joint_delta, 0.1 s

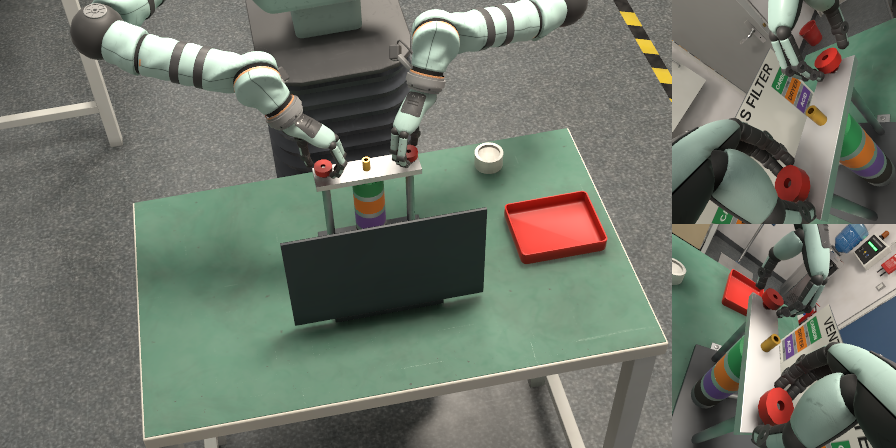R joints 82 58 -77 107 99 -55 26, 477 -81 227, 0 -1 -100, 55 84 -1, 36, tips 13 15 104, 18 64 105, 3 63 105. L joints 63 47 -51 111 83 -87 60, 477 69 228, 0 1 -100, -80 60 1, 37, tips 12 -15 104, 18 -64 106, 3 -64 105. Torso joints 341. Base. Camera 1727 -168 1479, -66 5 -75, 17 98 -8

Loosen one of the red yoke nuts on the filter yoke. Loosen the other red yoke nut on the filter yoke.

R547488447572302398985501t500500500i500500500m500500500 L474488554410676555089501t500500500i499500499m500500500 B500500500
